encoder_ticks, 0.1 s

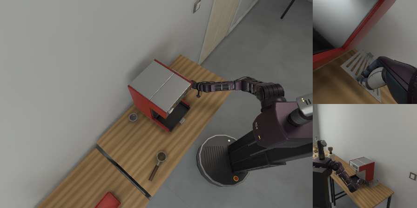R joints -14 40 4 90 -6 -40 61, 409 -473 890, 23 -18 -96, 75 -59 29, 0, tips 13 32 105, 18 43 106, 3 43 106, -11 43 103, -23 39 92. Torso joints 832. Base. Camera 596 251 2134, 5 -43 -90, -100 0 -6
1883,2500,2093,3076,1981,1591,2743,0,13,32,105,18,43,106,3,43,106,-11,43,103,-23,39,92,832,0,0,2048

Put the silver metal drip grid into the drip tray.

1870,2494,2102,3094,1969,1586,2747,0,20,76,72,15,16,90,5,28,97,-9,35,99,-23,39,92,832,0,0,2048
